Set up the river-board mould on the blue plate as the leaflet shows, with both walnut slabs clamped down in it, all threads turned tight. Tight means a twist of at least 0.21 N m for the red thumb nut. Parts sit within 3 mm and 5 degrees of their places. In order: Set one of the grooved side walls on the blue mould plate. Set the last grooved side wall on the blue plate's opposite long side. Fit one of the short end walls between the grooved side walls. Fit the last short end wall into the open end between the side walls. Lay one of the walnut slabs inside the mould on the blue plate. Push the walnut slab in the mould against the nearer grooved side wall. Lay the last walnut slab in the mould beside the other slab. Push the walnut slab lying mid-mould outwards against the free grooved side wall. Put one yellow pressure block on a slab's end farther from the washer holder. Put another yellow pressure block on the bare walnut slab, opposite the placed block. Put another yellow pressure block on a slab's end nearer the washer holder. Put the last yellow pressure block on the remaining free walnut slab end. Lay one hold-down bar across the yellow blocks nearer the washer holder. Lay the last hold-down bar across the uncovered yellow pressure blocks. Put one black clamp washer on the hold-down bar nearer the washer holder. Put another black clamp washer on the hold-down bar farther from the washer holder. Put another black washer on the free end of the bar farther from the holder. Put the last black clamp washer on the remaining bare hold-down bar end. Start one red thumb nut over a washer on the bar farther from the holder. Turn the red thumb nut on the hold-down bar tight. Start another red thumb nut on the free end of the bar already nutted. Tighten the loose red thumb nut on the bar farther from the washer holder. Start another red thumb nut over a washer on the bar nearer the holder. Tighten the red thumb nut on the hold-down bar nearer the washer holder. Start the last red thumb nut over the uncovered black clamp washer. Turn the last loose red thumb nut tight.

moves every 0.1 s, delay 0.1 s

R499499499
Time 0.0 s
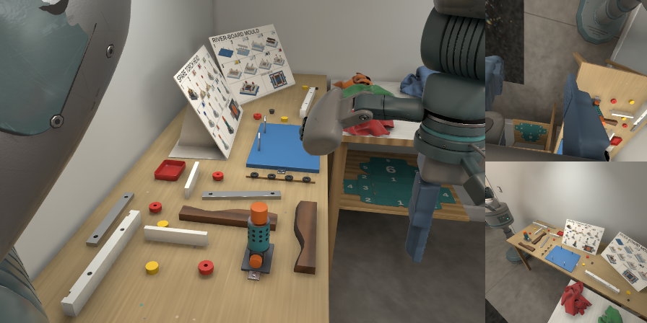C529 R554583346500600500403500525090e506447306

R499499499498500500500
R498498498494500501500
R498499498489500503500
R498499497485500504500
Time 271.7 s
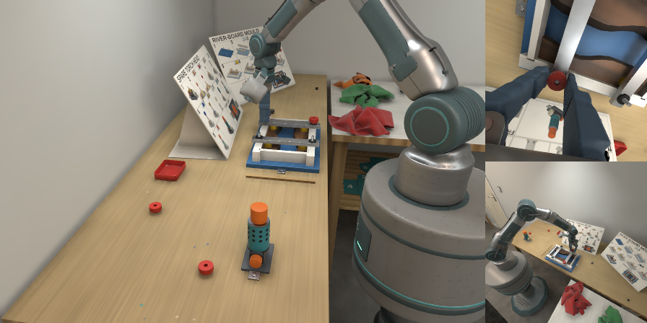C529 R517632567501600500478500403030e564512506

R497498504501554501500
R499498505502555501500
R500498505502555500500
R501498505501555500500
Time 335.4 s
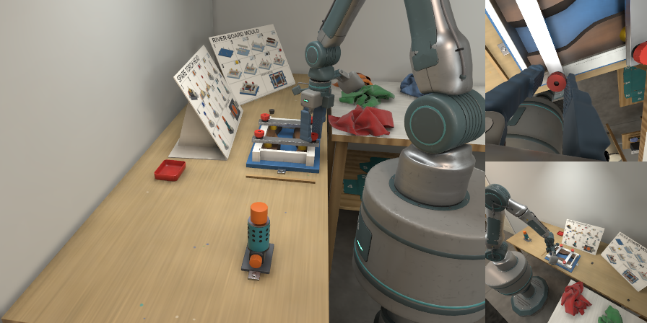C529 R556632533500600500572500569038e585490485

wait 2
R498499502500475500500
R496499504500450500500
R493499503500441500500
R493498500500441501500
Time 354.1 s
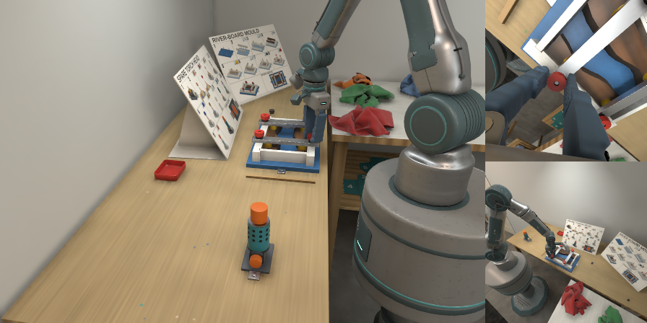C529 R552632533500600501467499594030e583491486

hold
hold
hold
R502499496499500500500
hold
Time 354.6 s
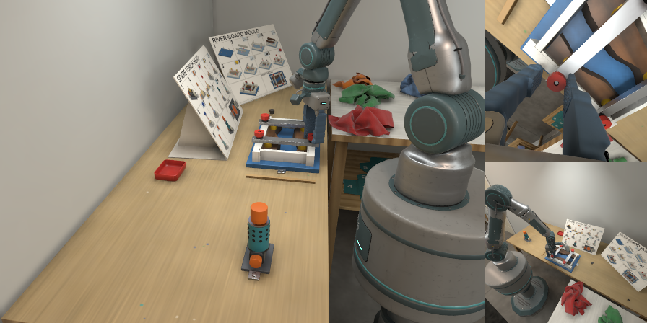C529 R551632533500600501467499594040e582491486

hold
R502493499
R501485501
R500472501
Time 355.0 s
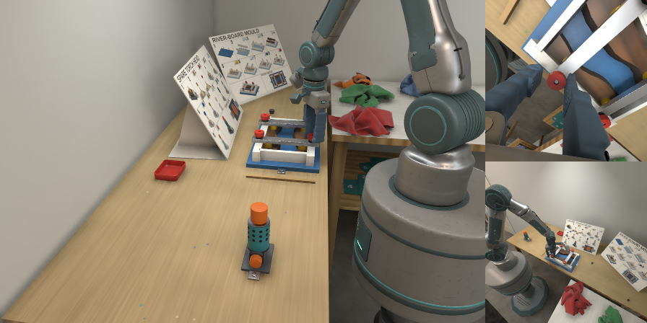C529 R552631533500600500467500594040e583491486

R500461500
R501453499
R500451500500500500522
R495455505
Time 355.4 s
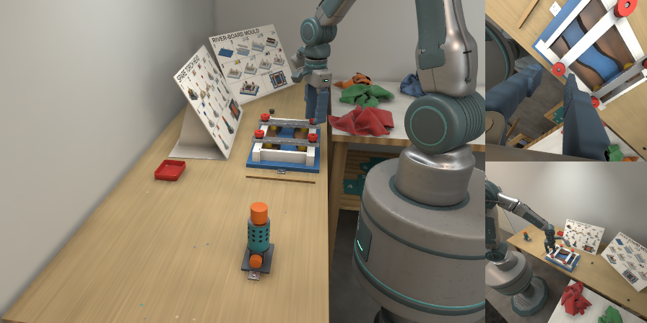C529 R551614533499600500467500594040e589486476

R491462509500500499534
R490473510
R493482507
R497490503
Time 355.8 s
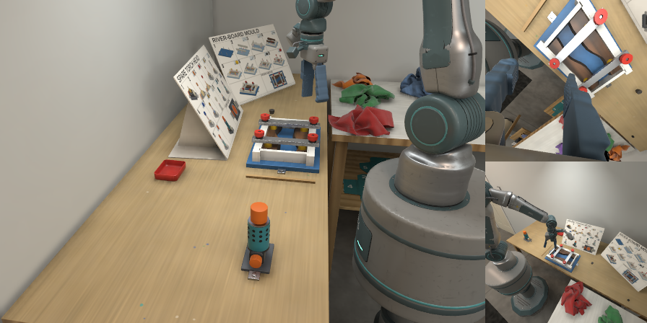C529 R548599537500600500467500594074e592484471

R499495500
hold
hold
hold
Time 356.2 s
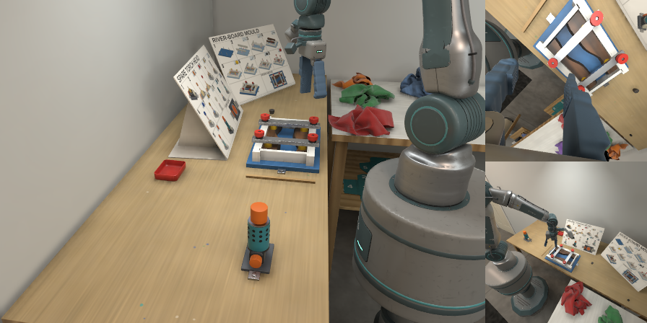C529 R547597538500600500467500594074e592484471

hold
hold
R501499499
hold
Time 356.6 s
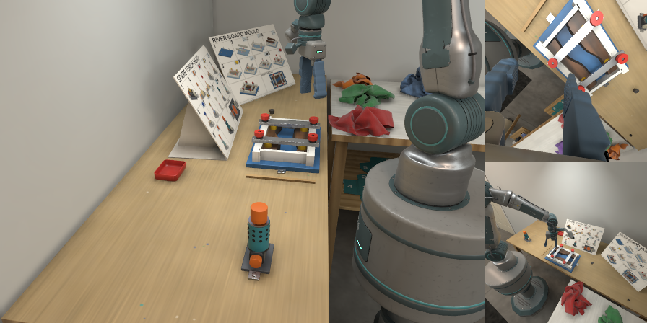C529 R547597538500600500467500594074e592484471

hold
hold
hold
hold
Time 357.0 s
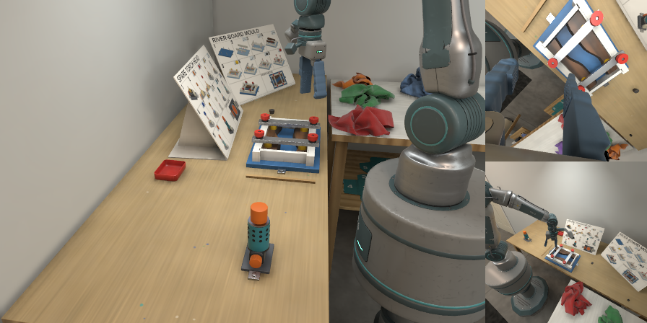C529 R547597538500600500467500594074e592484471

done
